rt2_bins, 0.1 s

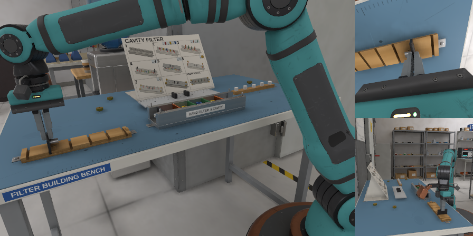R 185 816 51, 0 0 -100, -34 94 0, 4. Camera -412 554 295, 93 -13 -36, -15 -99 -4

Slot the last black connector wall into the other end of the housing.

0 129 125 139 128 128 128 255
